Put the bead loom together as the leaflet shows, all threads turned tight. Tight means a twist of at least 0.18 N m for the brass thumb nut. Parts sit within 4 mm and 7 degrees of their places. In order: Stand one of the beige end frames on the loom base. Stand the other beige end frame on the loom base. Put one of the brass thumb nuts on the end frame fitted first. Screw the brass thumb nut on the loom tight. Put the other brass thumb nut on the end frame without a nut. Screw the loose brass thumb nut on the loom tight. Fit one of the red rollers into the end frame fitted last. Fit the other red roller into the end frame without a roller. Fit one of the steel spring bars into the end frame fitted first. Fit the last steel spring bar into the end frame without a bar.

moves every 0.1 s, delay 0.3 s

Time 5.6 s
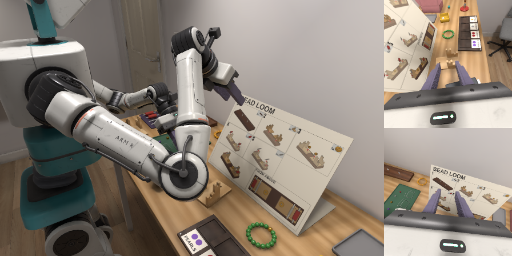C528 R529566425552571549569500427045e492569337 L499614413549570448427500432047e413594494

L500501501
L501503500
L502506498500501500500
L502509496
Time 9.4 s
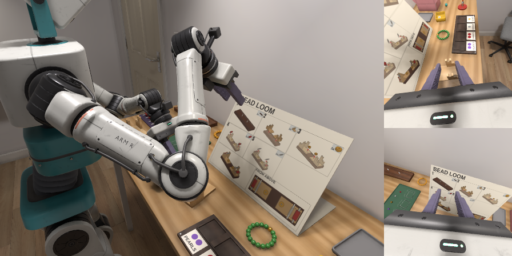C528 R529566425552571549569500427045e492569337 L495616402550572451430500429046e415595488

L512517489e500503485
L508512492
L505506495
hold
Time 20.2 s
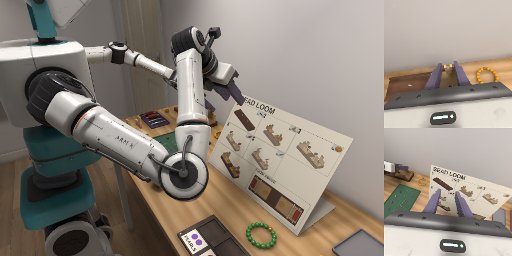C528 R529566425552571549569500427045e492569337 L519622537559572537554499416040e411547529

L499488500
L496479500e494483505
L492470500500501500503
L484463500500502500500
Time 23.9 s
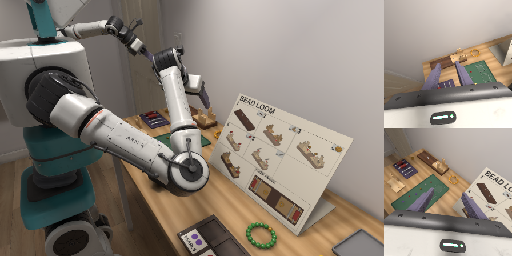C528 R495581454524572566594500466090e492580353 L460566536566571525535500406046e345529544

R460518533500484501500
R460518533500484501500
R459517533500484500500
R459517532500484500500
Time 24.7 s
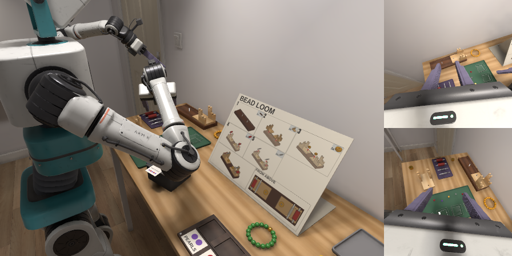C528 R459597484491572568599500514097e487588378 L460566536566571525535500406046e345529544

R463524529500484500500e483505529 Le498497499
R466527528500484500500
R472526523500486500500
R478523518500489500500
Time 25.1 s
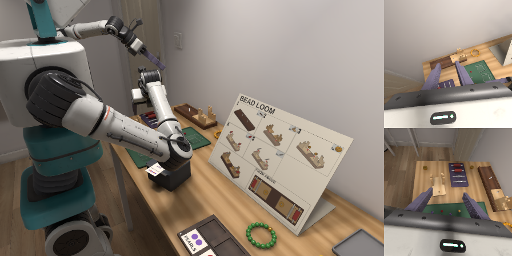C528 R442606497474573564593499538097e481590391 L460566536566571525535500407046e345529544

R486518512500492501500
R492512507500495501500
R496506503500498500500
R499502501
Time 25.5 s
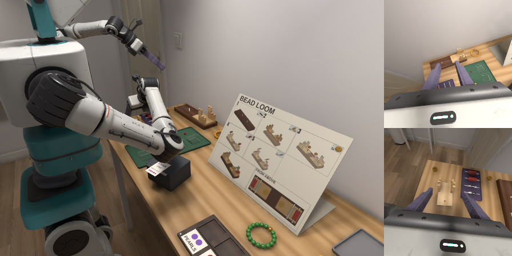C528 R429617508462573556582499557097e475591402 L460566536566571525535500406046e345528544

hold
hold
hold
R498503502
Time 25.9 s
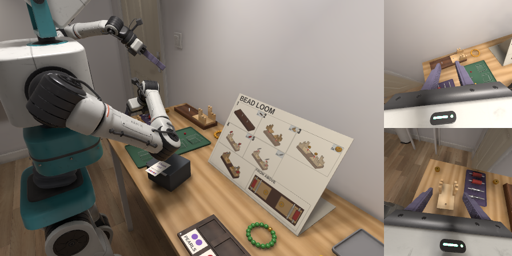C528 R426620510459573554580500560097e473591404 L460566536566571525535500406046e345528544

R496508506
R492514511
R489518514
R489519514
R491516512
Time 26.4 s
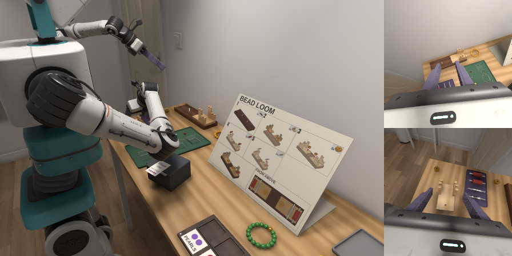C528 R425623512459573555580500560097e472591404 L460566536566571525535500406046e345528544

R494511508
R496507505
hold
hold
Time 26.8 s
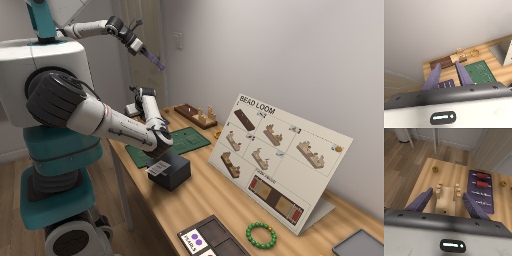C528 R421630517459573554580500560097e467592409 L460566536566571525535500406046e345528544

R500500500500500500460
hold
hold
hold
hold
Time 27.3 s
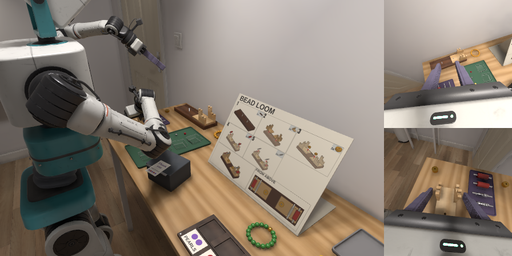C528 R420632518459573554580500560097e466593409 L460566536566571525535500406046e345528544

hold
hold
hold
R501496499
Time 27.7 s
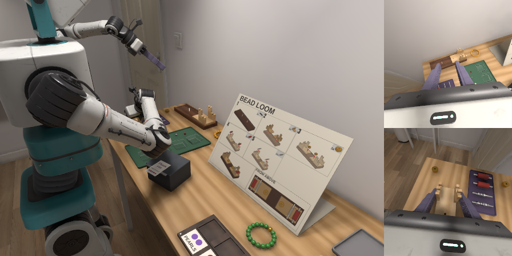C528 R420632518459573554580500560069e466593409 L460566536566571525535500406046e345528544

R503491498500501500500
R507483494500504500500
R513477489500506500500
R522473483500509500500e514501483
R528472477500511501500
R533474472500513501500
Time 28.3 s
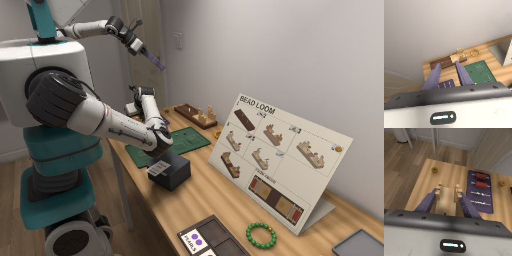C528 R421628517460573556581500558069e467592408 L460566536566571525535500406046e345528544

R537476470500514500500
R538478468499514500500
R539479468499513500500
R540480467500513500500
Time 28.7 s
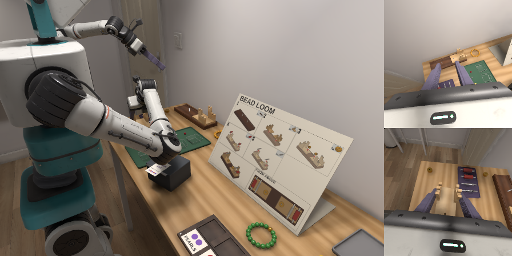C528 R433616507470573562590500544069e475592399 L460566536566571525535500406046e345528544

R540480467500514500500
R539480467500514500500
R539480467499514500500e509495473
R540480466499514500500
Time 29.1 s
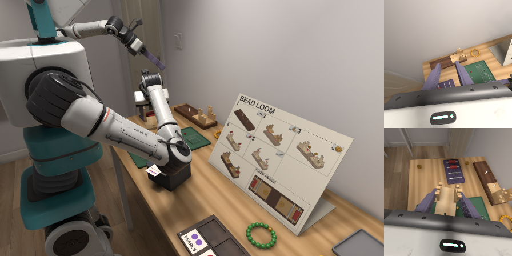C528 R451606493483573566597500525069e483591385 L460566536566571525535500406046e345528544

R540480466500514500500
R540480467500514500500
R540481466499514500500
R540481466500514500500
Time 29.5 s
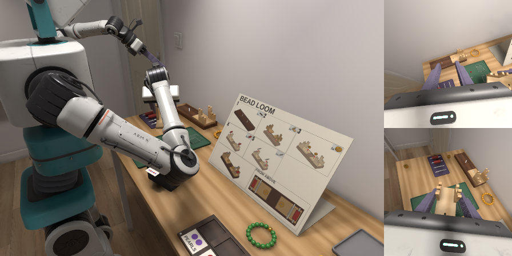C528 R468597479498573568600500503069e487589372 L460566536566571525535500406046e345528544

R540483465500514500500
R540488465500514500500
R539493466500514500500
R534499470500513500500
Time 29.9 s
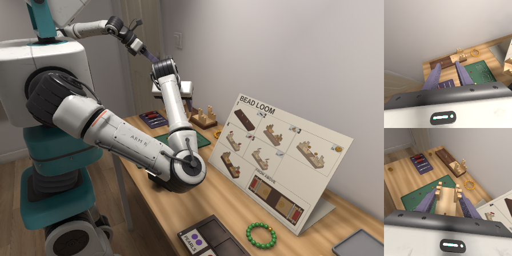C528 R486589464512573567598500482069e491583359 L460566536566571525535500406046e345528544

R527504476499511500500
R519506484499508499500
R511507490500505499500
R505504495
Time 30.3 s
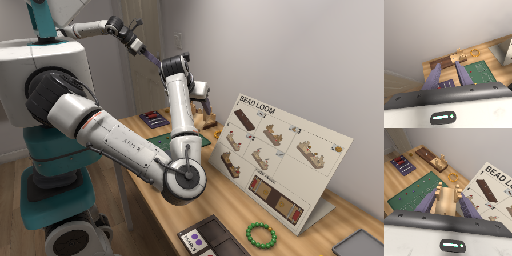C528 R502585449525573564593501462069e490579345 L460566536566571525535500406046e345528544

hold
hold
hold
B500500502
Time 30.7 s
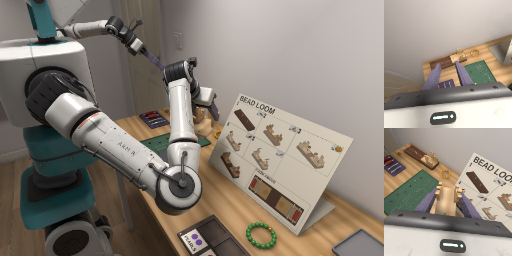C528 R508588444531573561589500455069e488579340 L460566536566571525535500406046e345528544

B500500507
B500500515
B500500524
R500500501 L499500501 B500500532
B500500539
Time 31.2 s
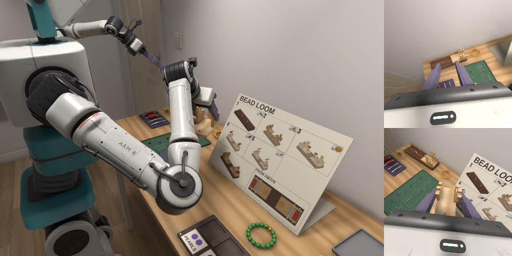C528 R508588445530573561590500456069e489579341 L459566537566571525536500407046e344528544

R499499501 B500500546
L499500500 B500500553
B500500559
R500500500 B500500564
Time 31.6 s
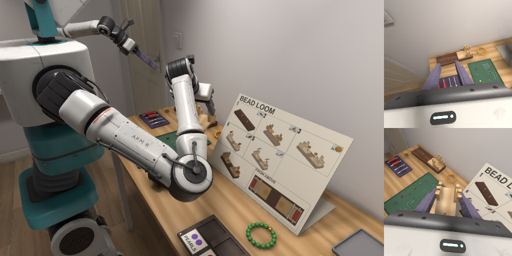C528 R504588457525573564593500464069e495579351 L447566543563571531545500411046e332528539

B500500569
B500500573
L499500500 B500500576
B500500579
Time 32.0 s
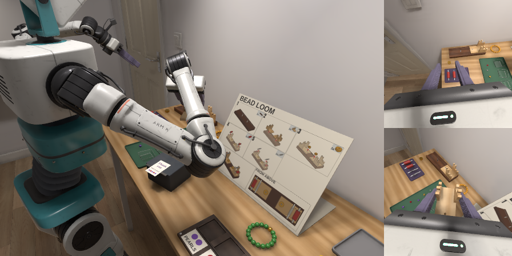C528 R494588478513573567598500481069e504579372 L422566552557571542560500420046e309528528

R499499500 B500500581
B500500581
B500500581
R500500500 B500500581
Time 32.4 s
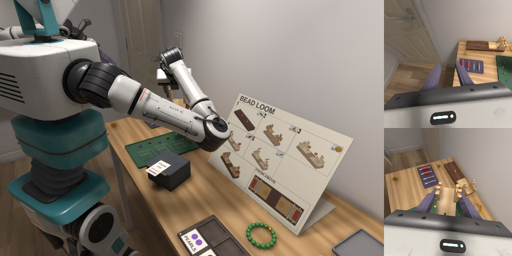C528 R476588501497573568600500505069e510579401 L388566558545571554577500436046e284528507

B500500579
B500500577
B500500573
B500500569
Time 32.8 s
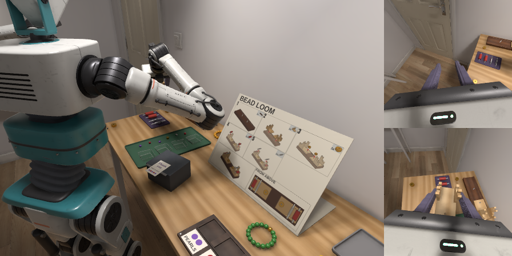C528 R450588522480573565596500529069e508579433 L352566554531571564590500457046e263528480

B500500565
R501499500 B500500560
B500500554
B500500547
